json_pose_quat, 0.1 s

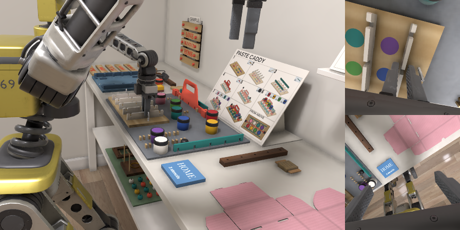R 420 -200 407, 0 0 -100, -19 -98 0, 110. L 308 316 47, -1 1 -100, 19 -98 -1, 15. Base. Camera 131 -798 487, 23 90 -37, 97 -23 6
{"right": {"position": [0.420, -0.200, 0.407], "rotation": [0.001, -0.995, 0.095, 0.001], "gripper": 0.110}, "left": {"position": [0.308, 0.316, 0.047], "rotation": [0.004, -0.995, -0.095, 0.003], "gripper": 0.015}, "base": [0.000, 0.000, 0.000]}

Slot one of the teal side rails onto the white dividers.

{"right": {"position": [0.420, -0.200, 0.408]}, "left": {"position": [0.308, 0.314, 0.061], "rotation": [0.003, -0.995, -0.095, 0.003]}}
